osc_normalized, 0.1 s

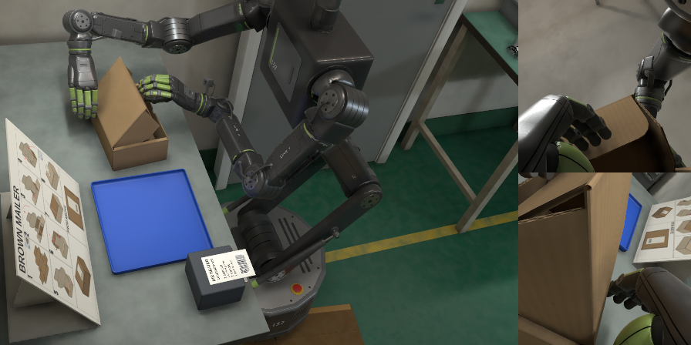R 572 -226 879, 6 0 -100, -1 100 0, 93, tips 15 -7 124, 21 101 125, 4 101 125, -12 101 122, -28 101 104. L 415 -193 927, 93 -25 -28, -30 -3 -95, 47, tips 15 -16 124, 21 -77 125, 4 -78 125, -13 -79 121, -27 -81 109. Base. Camera 776 1087 2112, -36 -58 -73, -92 34 19

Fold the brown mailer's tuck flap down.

[-0.004, 0.000, -0.002, 0.000, 0.000, 0.000, -0.94, 0.000, 0.000, 0.000, 0.000, 0.000, 0.000, 0.000, 0.000, 0.000, 0.000, 0.000, 0.000, 0.000, 0.000, 0.000, 0.004, 0.002, 0.000, -0.003, 0.005, 0.001, 0.02, 0.000, 0.000, 0.000, 0.000, 0.000, 0.000, 0.000, 0.000, 0.000, 0.000, 0.000, 0.000, 0.000, 0.000, 0.000, 0.000, 0.000, 0.000]
